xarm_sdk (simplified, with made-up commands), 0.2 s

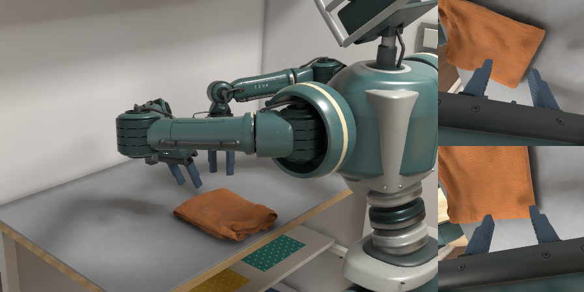R 465 23 881, -21 12 -97, 98 4 -21, 54. L 463 141 881, -19 -37 -91, 97 4 -22, 54. Base. Camera -601 1075 1545, 67 -65 -37, -69 -73 4
right.set_servo_cartesian([465.3, 22.6, 880.7, -168.0, -7.4, 90.6])
right.set_gripper_position(414)
left.set_servo_cartesian([463.0, 140.7, 881.3, -166.3, 20.4, 97.0])
left.set_gripper_position(420)
base.move(0.0, 0.0, 0.0)

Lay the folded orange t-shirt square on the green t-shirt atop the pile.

right.set_servo_cartesian([472.5, 22.0, 870.7, -168.0, -7.4, 90.1])
right.set_gripper_position(410)
left.set_servo_cartesian([468.4, 140.9, 872.3, -166.8, 20.7, 96.3])
base.move(0.2, 0.0, 0.0)
